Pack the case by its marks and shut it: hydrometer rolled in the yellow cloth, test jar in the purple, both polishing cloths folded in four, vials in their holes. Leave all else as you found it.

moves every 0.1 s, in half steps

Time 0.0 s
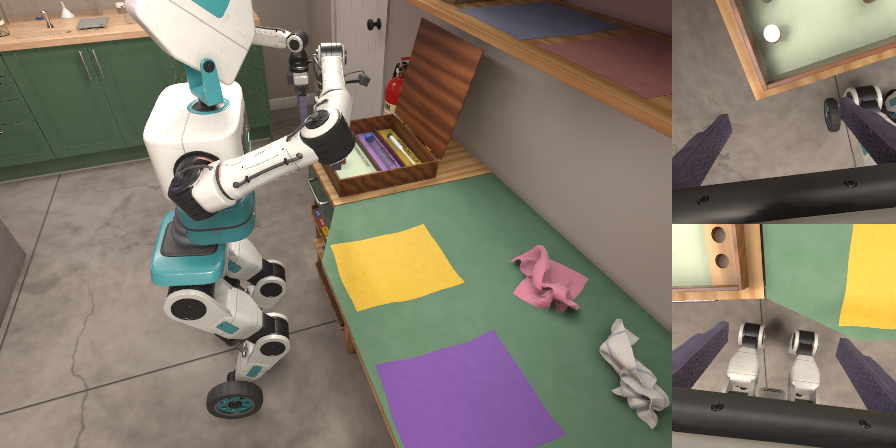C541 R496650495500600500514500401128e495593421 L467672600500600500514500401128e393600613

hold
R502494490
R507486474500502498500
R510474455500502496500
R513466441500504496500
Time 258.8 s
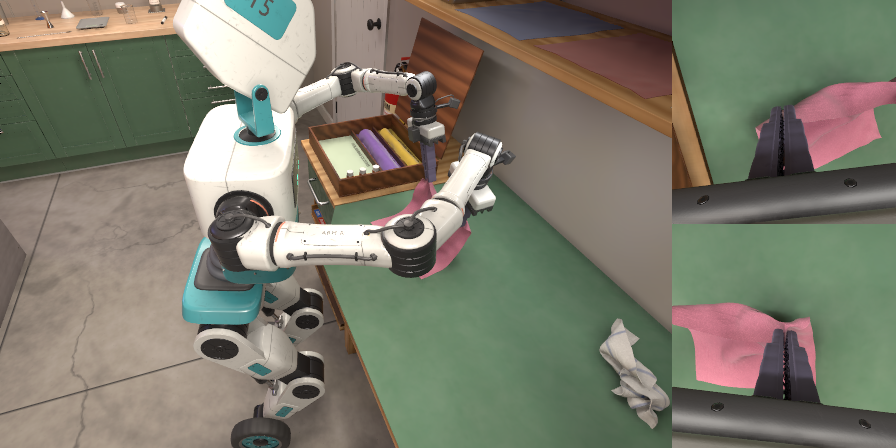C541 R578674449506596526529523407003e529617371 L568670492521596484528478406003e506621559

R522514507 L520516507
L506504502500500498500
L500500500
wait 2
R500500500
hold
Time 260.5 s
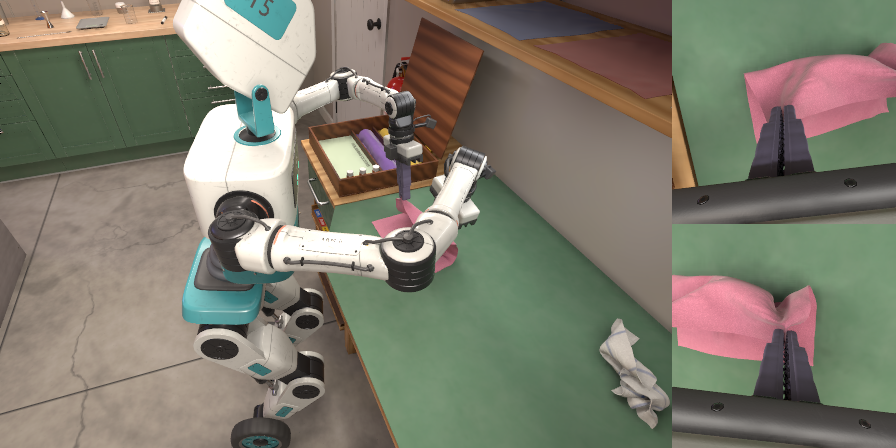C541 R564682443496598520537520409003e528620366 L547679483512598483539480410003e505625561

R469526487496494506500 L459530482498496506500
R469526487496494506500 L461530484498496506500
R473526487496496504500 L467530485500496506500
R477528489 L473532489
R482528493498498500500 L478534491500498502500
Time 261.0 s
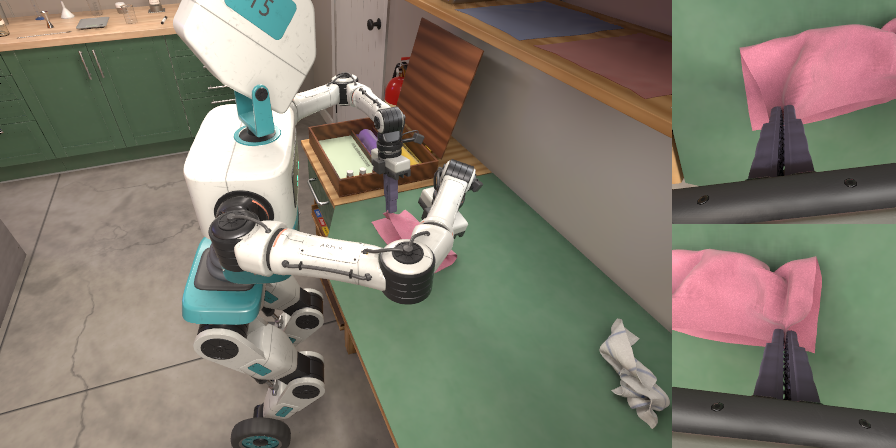C541 R557689440492598517539518410003e527623362 L538688480508598483543481412003e505629561

R486528495 L480532491500498502500
R486528495498498500500 L482532493502498502500
R486528493498498500500 L482534491502498500500
R488522495 L488526495500498500500e502502496
R494510498500498500500 L494512498e500496500
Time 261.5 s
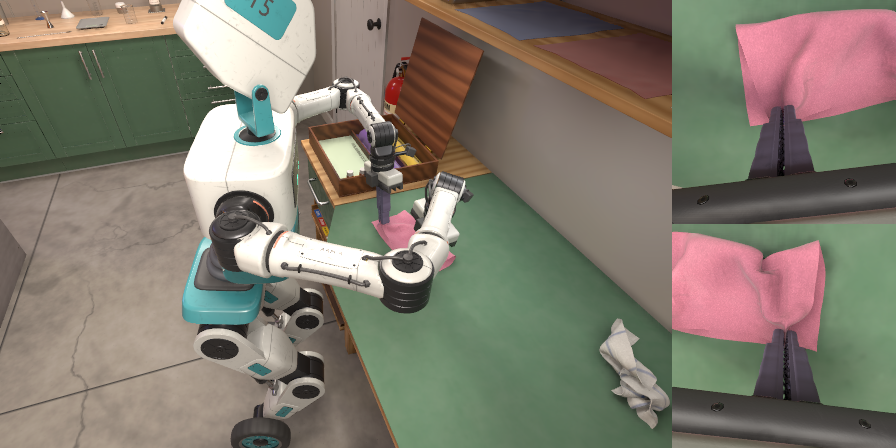C541 R553696438492599515541517410003e527626360 L533696478508598484545483412003e506632560

hold
hold
hold
R498506498e498496494 L498504500
R496512496500498498500 L494510500
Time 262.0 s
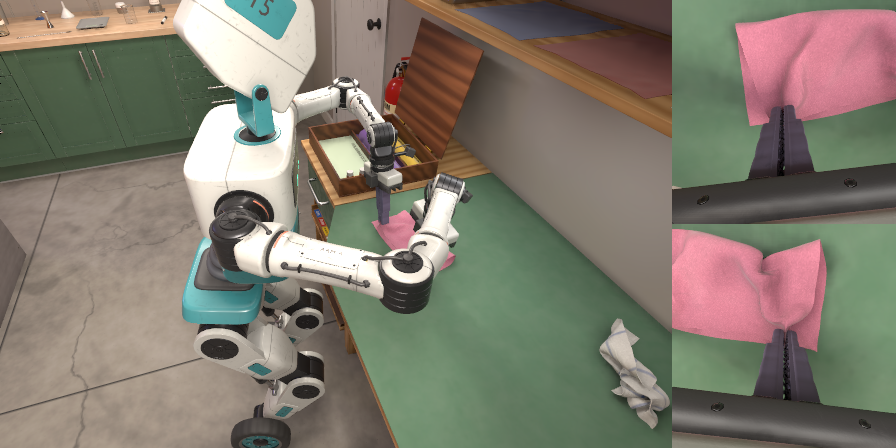C541 R553697438492599515542517411003e527626360 L533696478508598484545482412003e506632560

R496514494 L492514500
R498514494502498500500 L494514498502500500500
R498512498502498500500 L498512496
R496510502 L500512496
R496510506 L502510496
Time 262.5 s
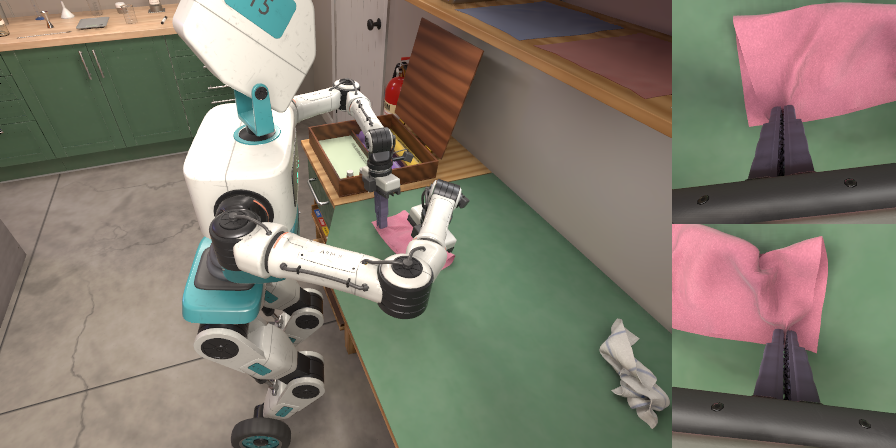C541 R552700438493598516543518412003e526627359 L532700477508599485545483412002e506633559

R496510506 L502512496
R498510502
hold
hold
hold
L500500500
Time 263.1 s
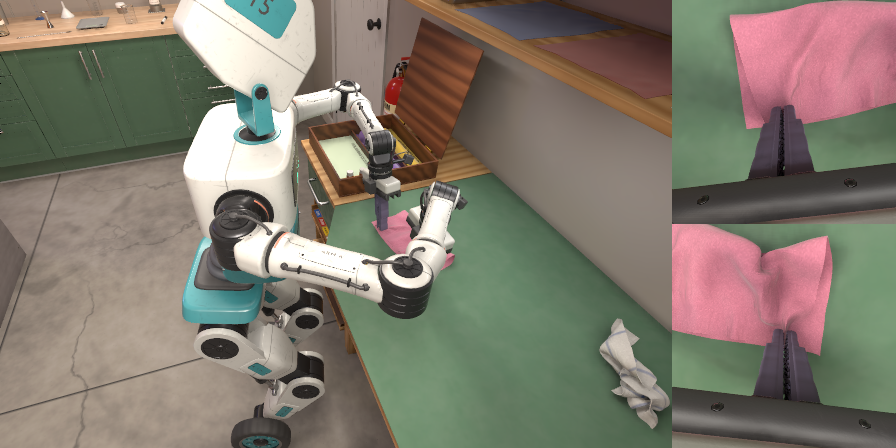C541 R552701438492598516543518412003e527628359 L532701476508599485545483412003e506634559

L500502500
R500502500 L500504498498500498500
hold
R500502500 L498500500
R502500498498500500505 L498500502500500500506
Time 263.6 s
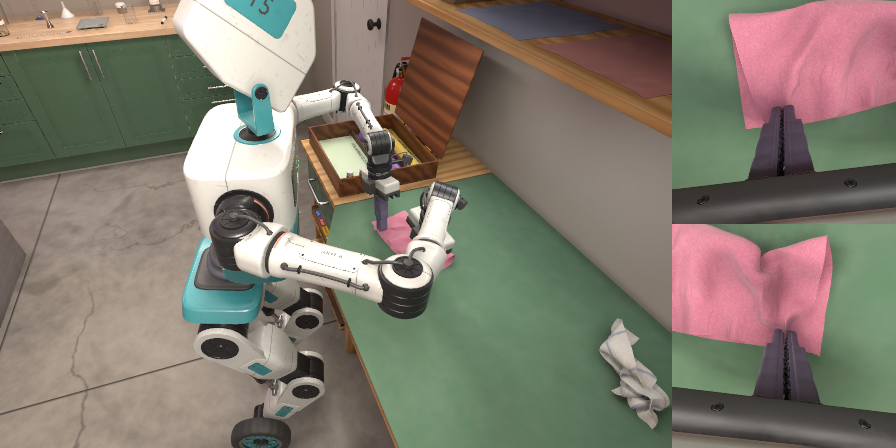C541 R552702438492598516543517412003e527628359 L532701476509598484545482412003e506634559

R502498496 L498498504
R502498494500500500511 L496498506500500502511
R504502492 L494498508
R504504492500500500514 L494500508500500500512
R502502494 L496500506
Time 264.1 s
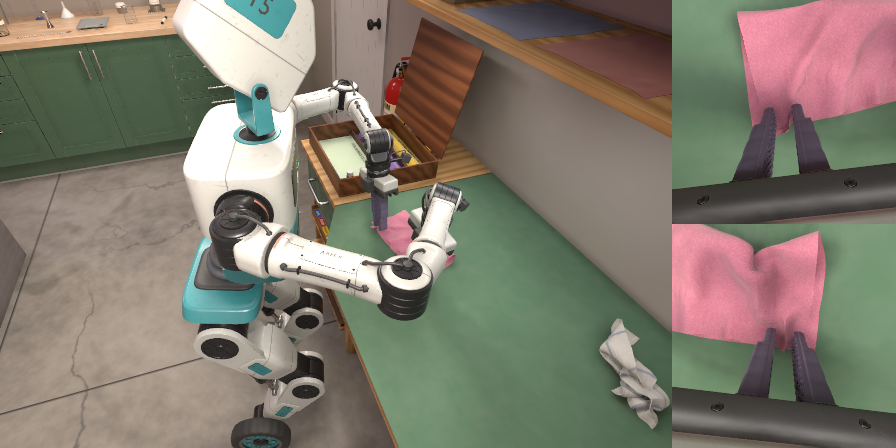C541 R553702437492599515543517411020e526628358 L531701478508598484545482412020e504634561

R502502492500500500507 L496500506500500500507
R504502492 L496498506
R504504490500500500507 L494498508500500500507
R504504490 L496500508
L496500504
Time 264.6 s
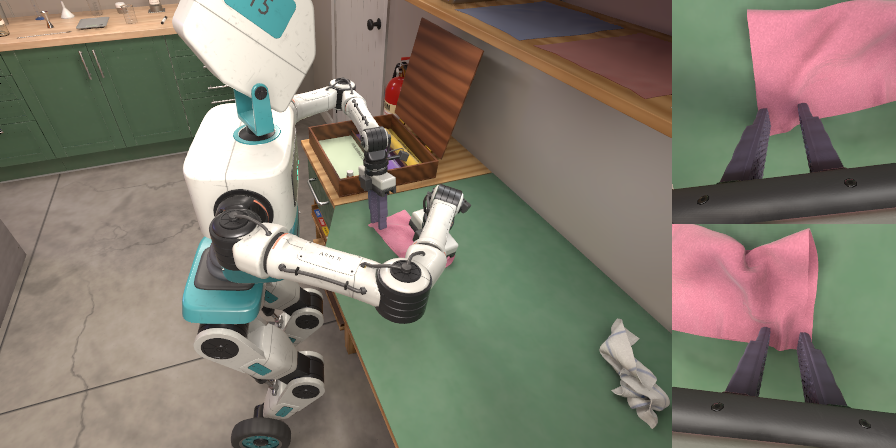C541 R553701435493598516544517412033e526628357 L530701480508598484545482412034e503634563

R502506494
L500502500
R502504496 L502502500
hold
hold
hold
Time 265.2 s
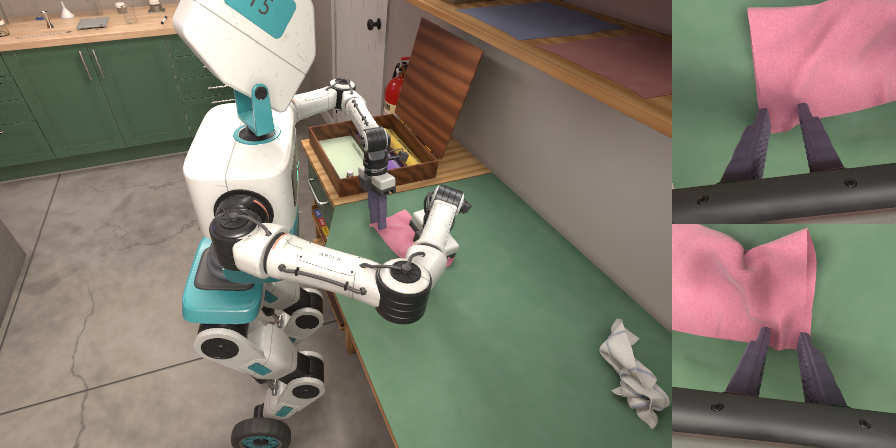C541 R553701435493598516543517412033e526628357 L530701480508598484545482412034e502634563

R500486496498502500500 L500486500502500502500
R502468494496504500500 L500470502506502504500
R506452494496506498500 L504456508508504504500
R511446487494508496503 L513452513510506506506
R529452469494512492500 L529460525514508507500
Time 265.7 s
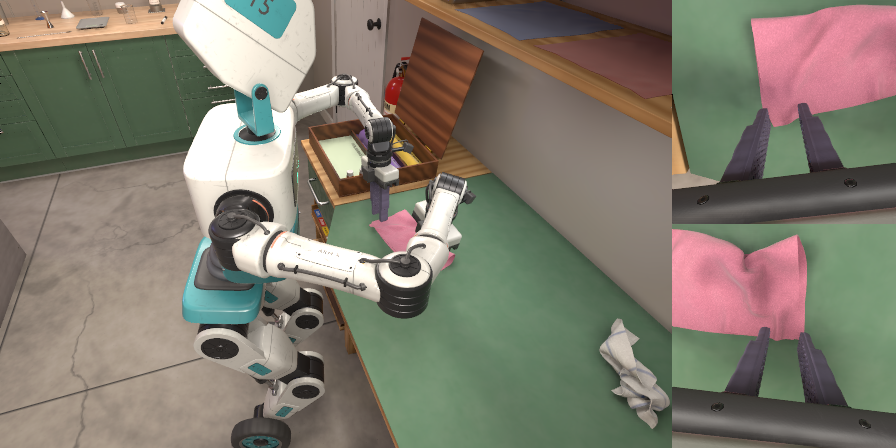C541 R555692432495599513540514409034e525623356 L531692482505599490543488410034e505630560

R544462452495516488500 L540472532516510507508
R551468444495518486500 L533484528514510505500
R553468443495518484500 L521492519510506504500
R553468443495520484500 L510496510
R553470441493520484504 L504498502
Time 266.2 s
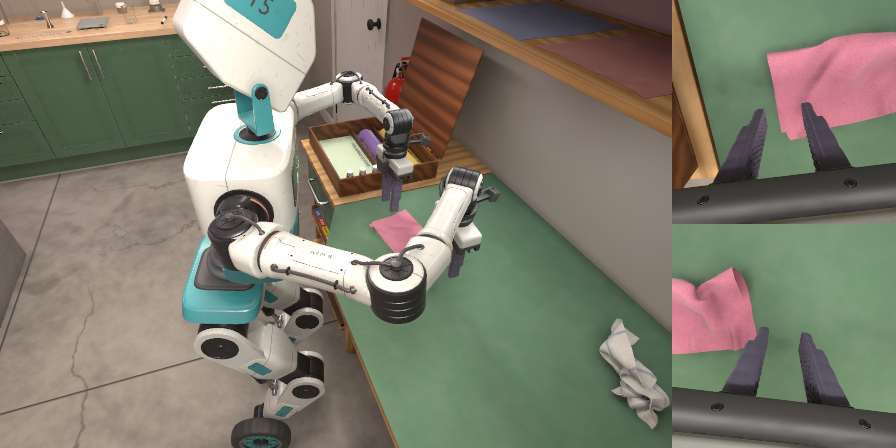C541 R568682418509599508525506403037e521618349 L538688488500600500537500407042e508626557

R553470441493518484500
R553470441495518484500
R548474448495516486500
R540478456495514488500
R531482469498510492500
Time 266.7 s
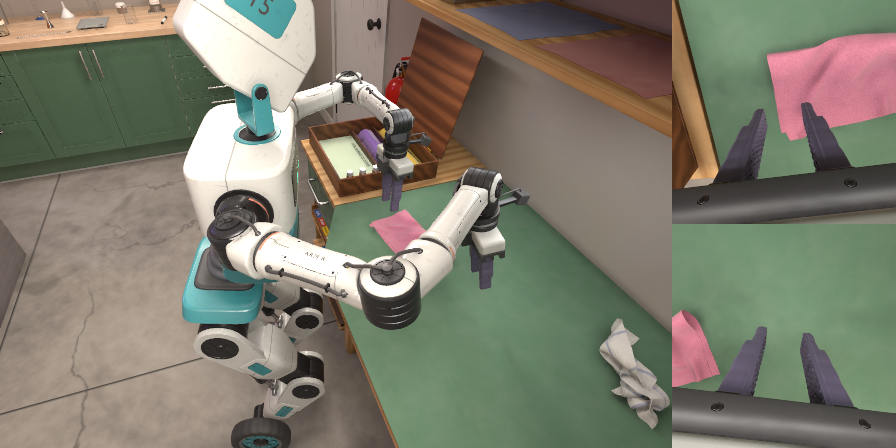C541 R581675404522597501511499401041e518615345 L538688488500600500537500407042e509626557

R521488477498508494500
R511494487
hold
hold
hold
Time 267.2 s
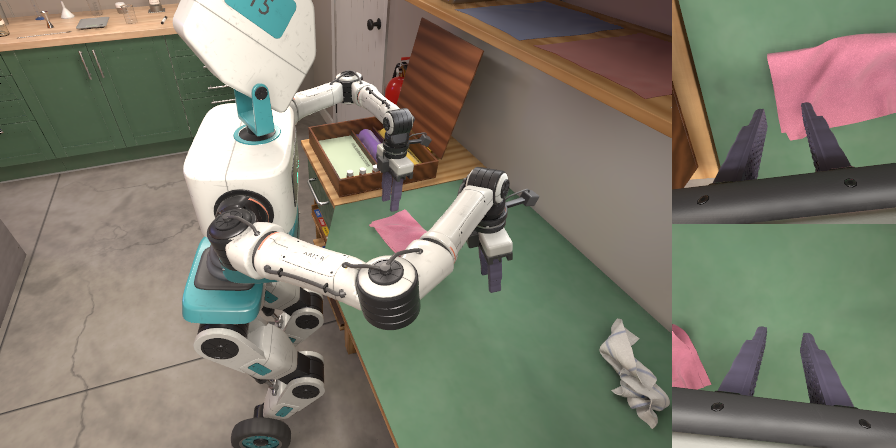C541 R585673400526597499506497400041e518614345 L538688488500600500537500407042e509626557

R495506518500496502497 L500504500
R490512537502494506489 L502510500
R484518551502492508500 L502514498
R481522561502490510489e520500535 L500516498498502500500
R479526571505488512500 L500518498
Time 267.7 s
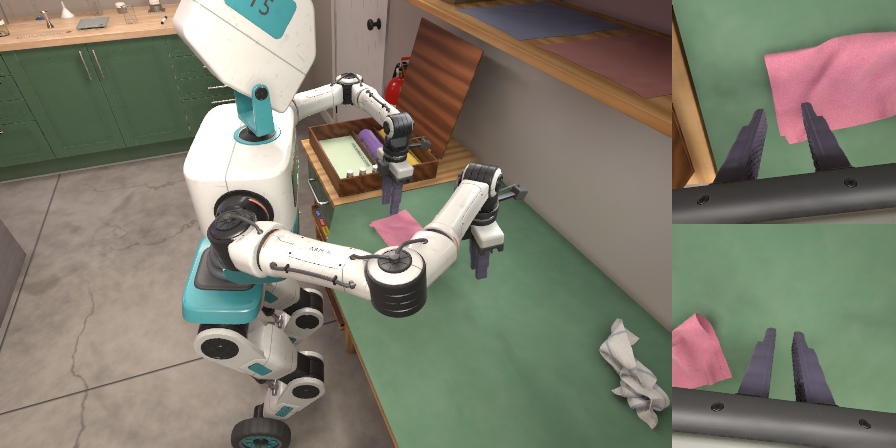C541 R581678412519598502513500401020e521615350 L538691487500600499536499407042e509628557

R480526577505486514490 L502518498498500498500
R478528577505486514500 L502520498
R478528577503488512490 L500520498
R477528575503486512500 L502518498498500500500
R477530575505486514500 L502518498
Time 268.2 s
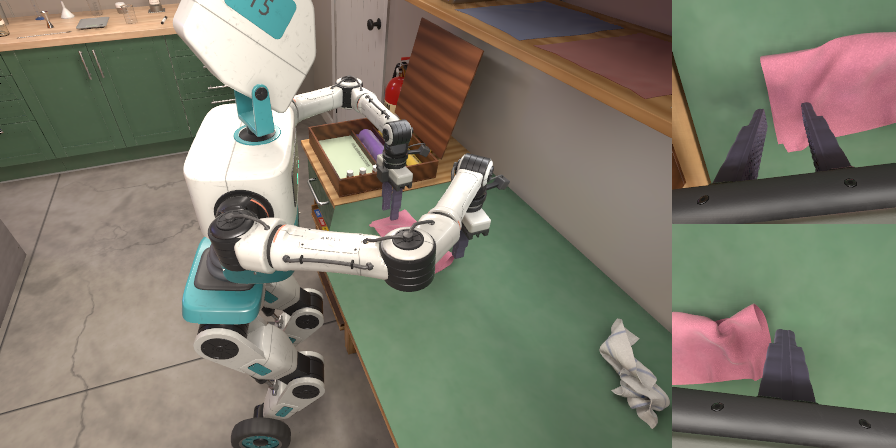C541 R575684432507600506524504403000e528619365 L539696487501600498537498407042e508630557

R479540567503488512500 L500520498498500498500
R481548557498488510500 L502520496
R488552535498492506500 L502516498
R497550516500496502500 L500514498498500500500
R500542504 L500510498
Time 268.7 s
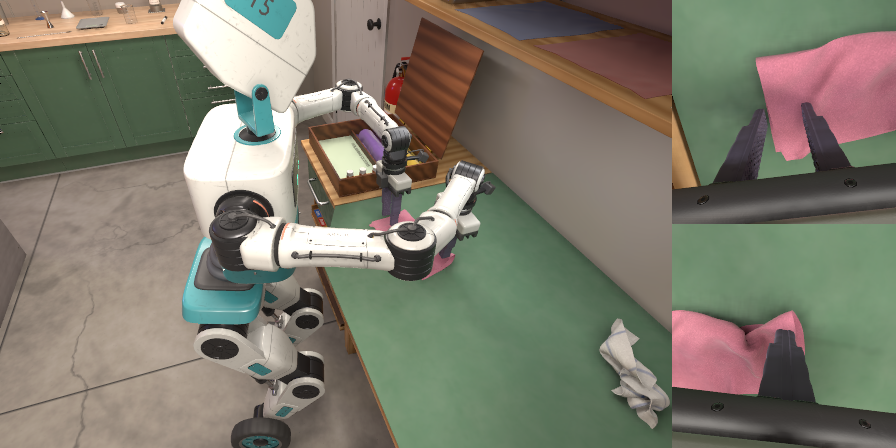C541 R571698444498600507532507406000e531626377 L539701486501600496537496407042e508633557

R500532500500500500500 L500508500
R500516498
hold
R500500500
hold
hold
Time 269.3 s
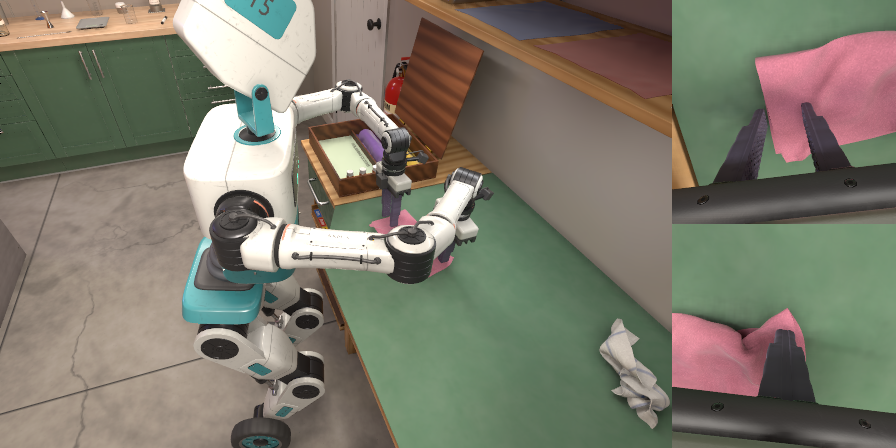C541 R571701444498600507532507406000e531628377 L539702486501600496537496407042e508633558

R500504500 L502504500
R500506500 L502508500
R500506500 L500510500
L498508500
hold
R500504500
R502506496
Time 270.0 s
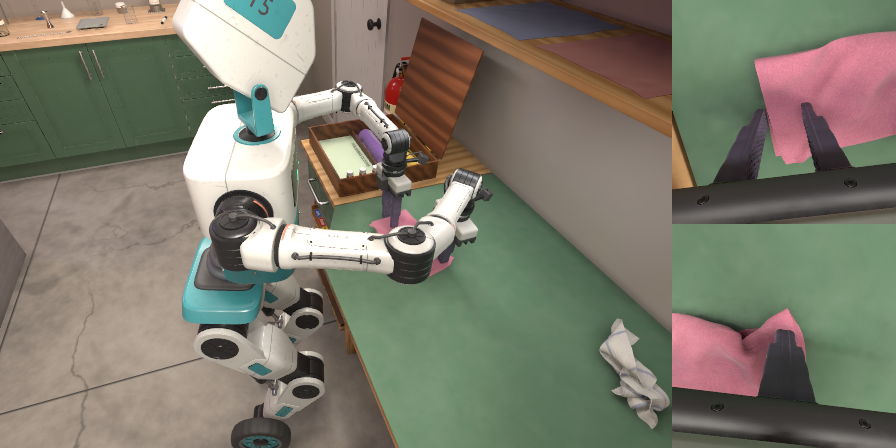C541 R571702444498600507532507406000e531628377 L539702486502600496537496407042e508634557

R504506492
R505504488
R505506486 L498506500500500500495
R505506486
R505506486 L500506500500500502490
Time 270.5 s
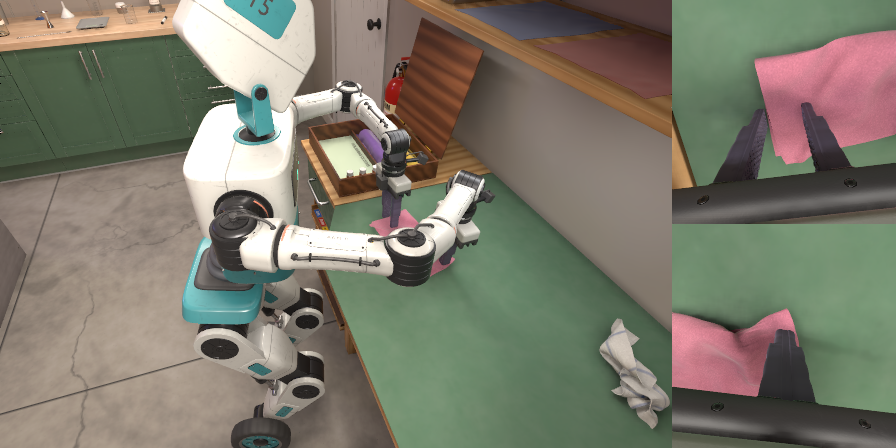C541 R572702442498600507532507406000e531628376 L539702486502600496536496407042e508634557

R505506486 L500508498
R505508486 L500506496500500500493
L500506496
L500506496500500502495
L500508496
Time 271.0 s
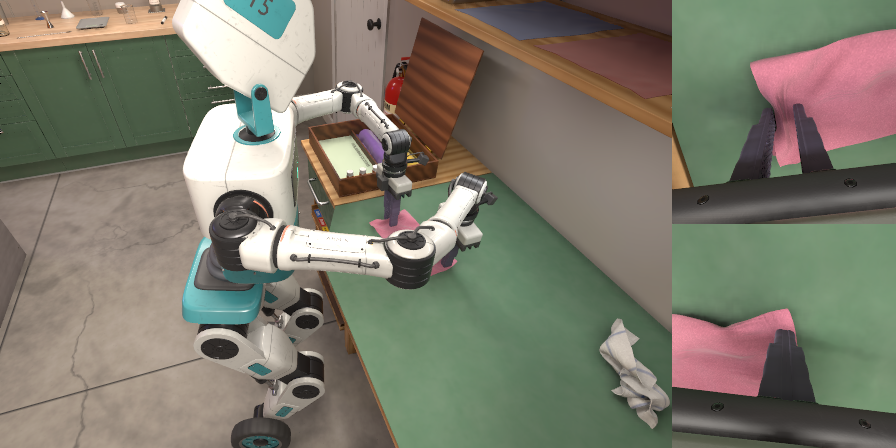C541 R573702440498600507532507406000e531628375 L540702485502600496537496407023e508634557

L500508496500500500496
hold
L500506496502500502495
L500508494
L500508496500502502495
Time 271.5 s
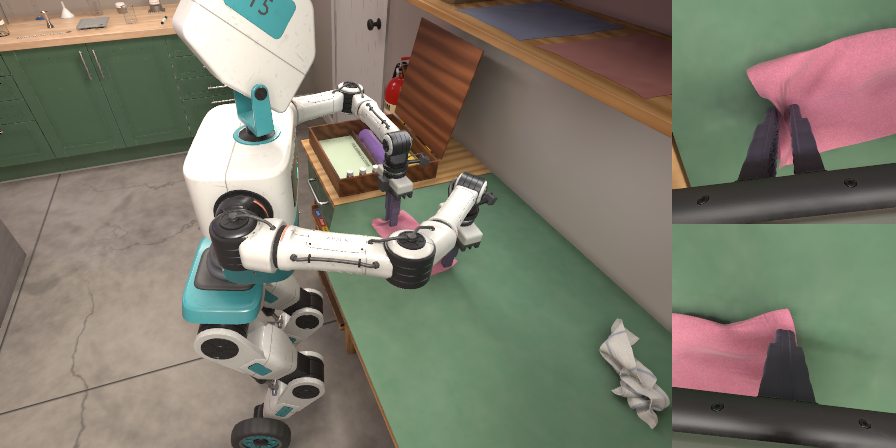C541 R573702440498600507532507406000e531628375 L540702484502600496537496407014e509634556

L502506494
L502506494500500500497
hold
L502508494
L502506492
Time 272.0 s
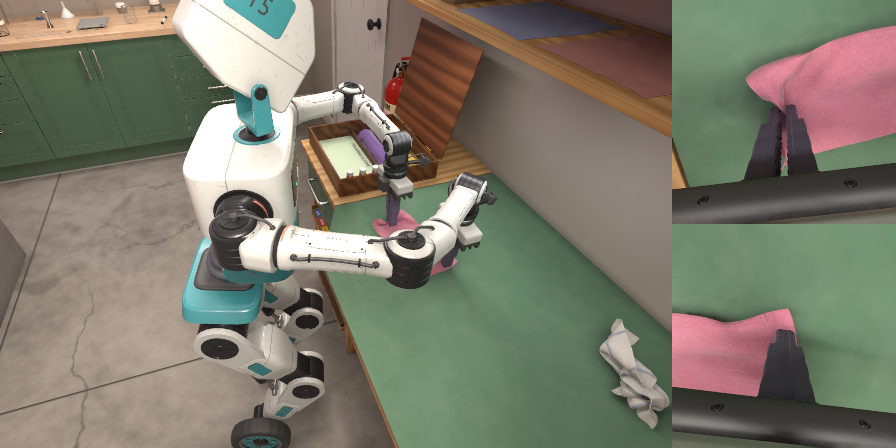C541 R573702440498600507532507406000e531628375 L540702484502600496536496407007e510634555

L504506490
hold
L504506492
hold
L502506494
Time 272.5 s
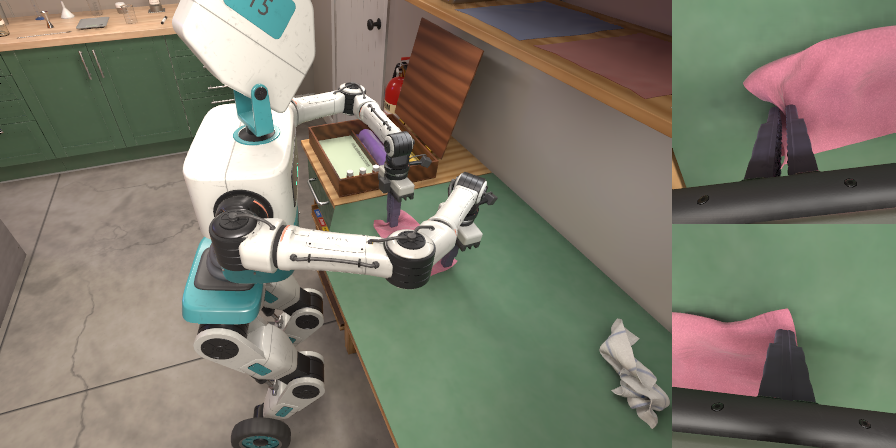C541 R573702440498600507532507406000e531628375 L540702483502600497536496407007e510634554

hold
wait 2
R502490494 L502498496498500502500
R504472490498502502500 L502488496
R504454492 L500488498498500500500
R502450494
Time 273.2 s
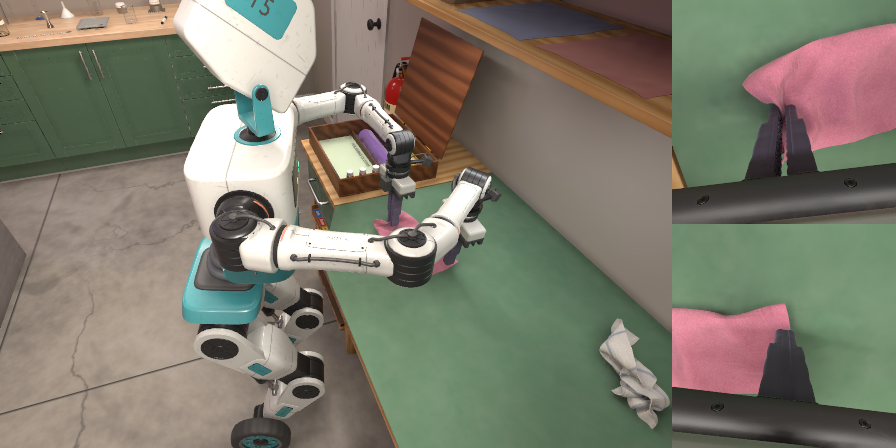C541 R573697439498600506531507405000e530626374 L541701482501600496536496407006e510634554

R502468496
R502490498
hold
hold
R501488488500504498510 L502484496
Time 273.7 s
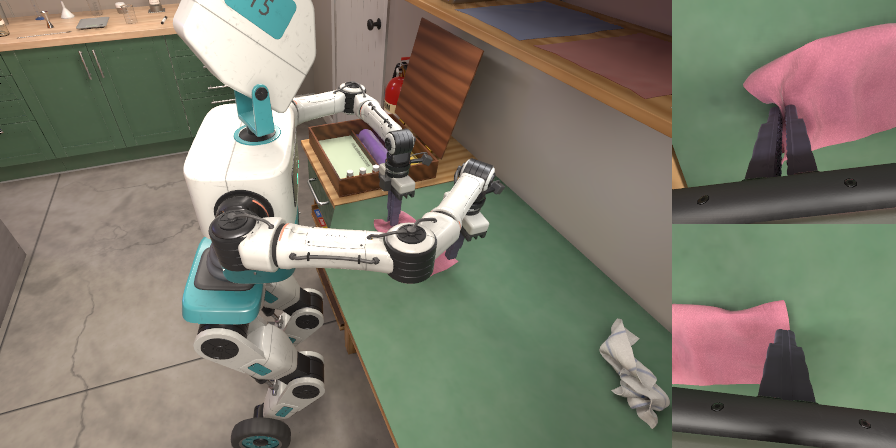C541 R573692438497600506531507405000e530624374 L541701482501600495536495407006e510634554

R505474474498508494526 L504466492
R508460462498510492500 L503450486502500500500
R510454453498512490540 L503442486
R511452443497514488526 L505432482504500500500
R509456436498516490500 L505428482
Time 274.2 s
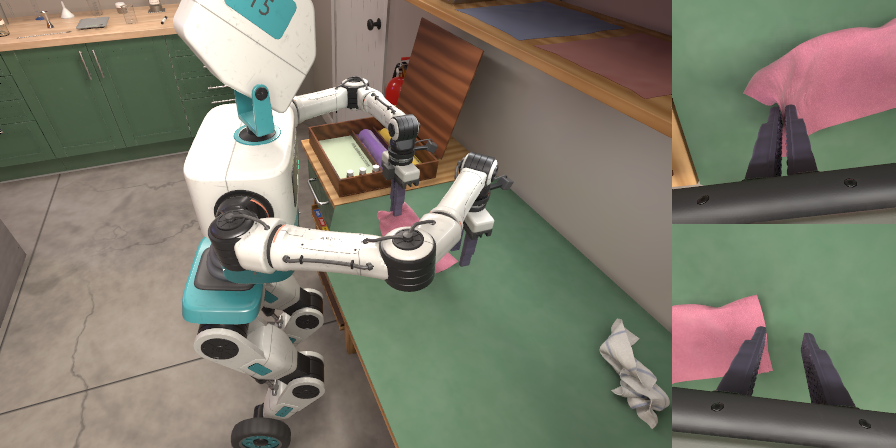C541 R576682427507600504522503402042e527618364 L542687479501600497537497407006e514627550

R505464430498516492500 L505426482502502502500
R503472426498516492500 L503426484502502502500
R502480422498518492500 L503426484504502500500e511454473
R502484418498518492500 L503426486e505440476
R500486416500516492500 L502426492502504502500e497434482
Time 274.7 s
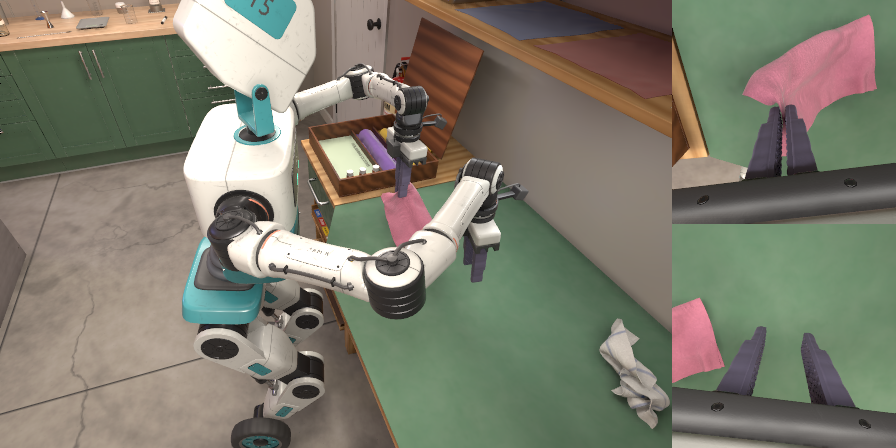C541 R577675409514599501507500400042e520614348 L543668474501600499535499406006e517615543

R500486418500516492500 L500424496502508502500e491434486
R500484418498518492500 L498424498500510500500e483430489
R500484418498518492500 L498424502500510500500e478430493
R500484418500518492500 L498424506500510500500e478438491
R502484418500516492500 L498424506500512500500e476440491
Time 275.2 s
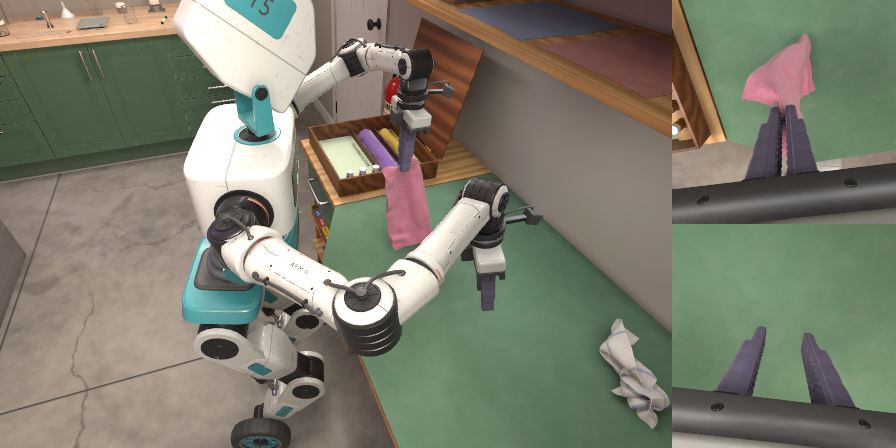C541 R577670384523597497489500401042e509614333 L542645474500600500527500404006e512597540

R502486418498516494500 L496424506500512500500e471438489
R500486420498516494500 L496424506500510500500e467438485
R501486428498516492500 L496432506500510500500e471448485
R499488438498514494500 L496444504500508500500e481464487
R500492454500510496500 L498460504500506500500e487476489
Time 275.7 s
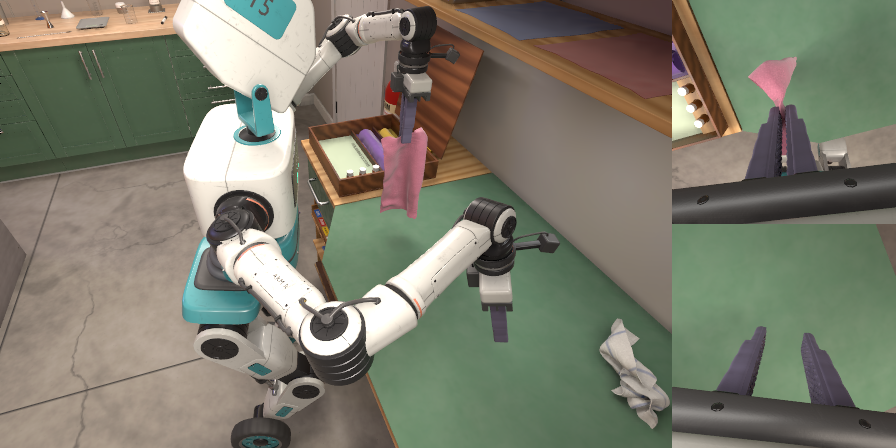C541 R577666365529596493476500403042e499615324 L541627475500600500518500402006e505582537

R501496468500506496500 L500472502500504500500e490482490
R501496484 L500484502
hold
hold
hold
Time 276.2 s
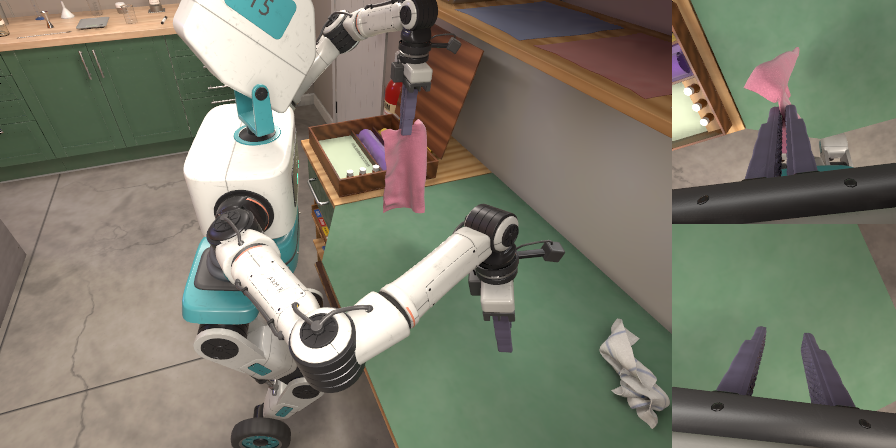C541 R578665359530595492472501404042e496616323 L541622476500600500516500401006e503580536

hold
hold
hold
hold
hold
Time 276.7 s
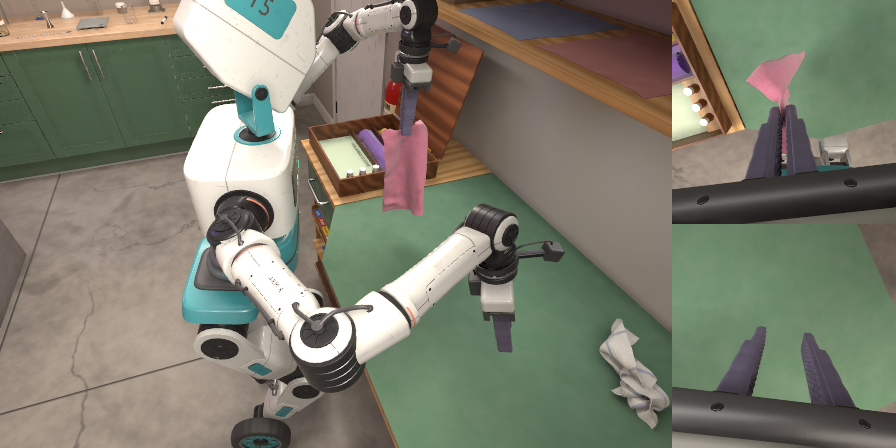C541 R578665359530595492472500404042e496616323 L541622476500600500516500401006e503580536

hold
hold
hold
hold
hold
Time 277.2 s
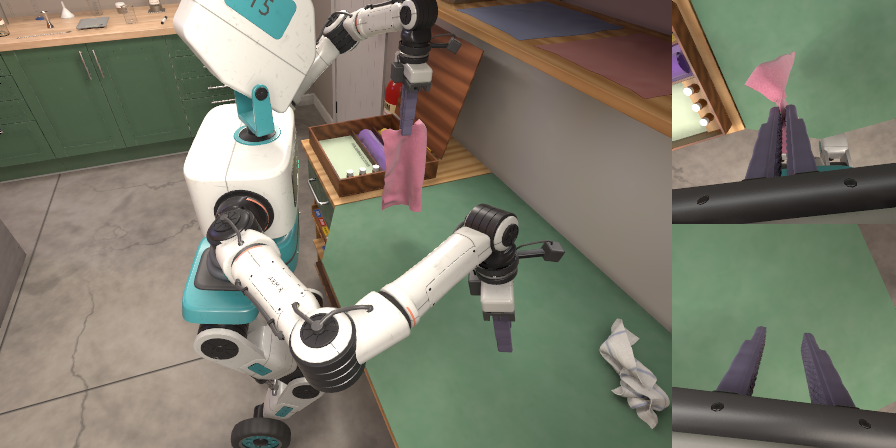C541 R578665359530595492472500404042e497616323 L541622476500600500516500401006e503580536

hold
hold
hold
hold
hold
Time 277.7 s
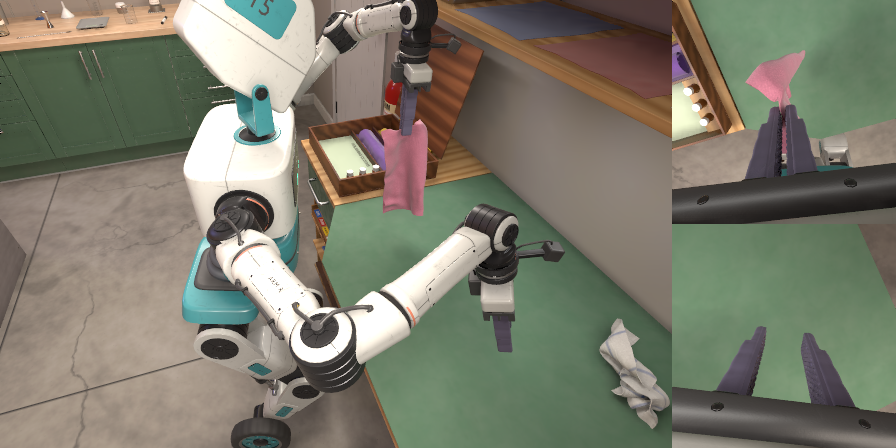C541 R578665359530595492472500404042e497616323 L541622476500600500516500401006e503580536

B500500502
B500500512
B500500529
B500500546
R502500504 L500500504 B500500557
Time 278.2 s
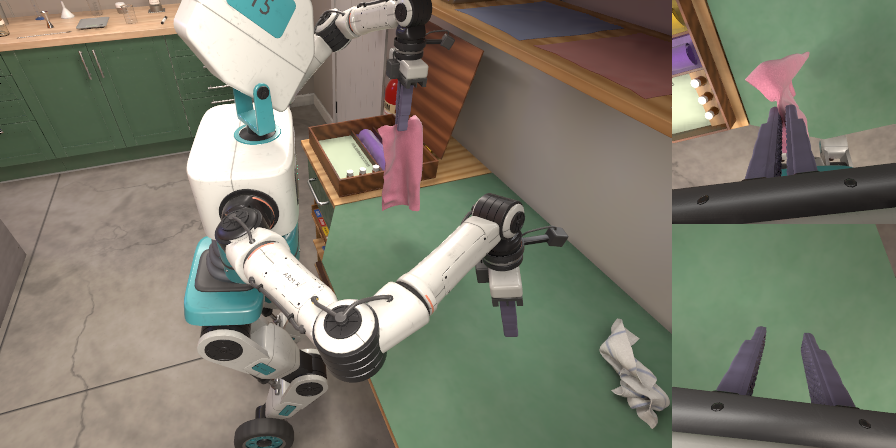C541 R582665367531595494478501402042e506616328 L539622482500600500521500402006e496580541

B500500562
B500500561
B500500555
B500500543
B500500526
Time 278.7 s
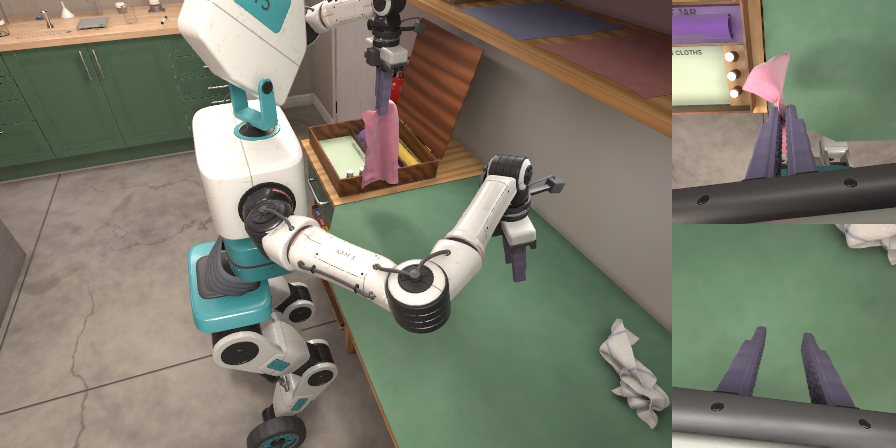C541 R597665403531595501501500400042e530616345 L528622505500600499544499410006e474580551

R500500496
L502500496
hold
R500500500500500500500
hold
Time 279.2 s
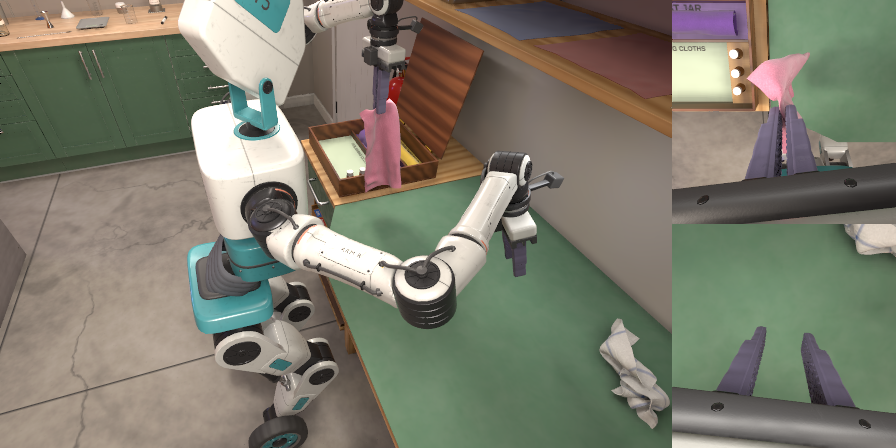C541 R598665405531595501503500400042e531616346 L527622505500600500545500411006e473580551

hold
hold
hold
hold
hold
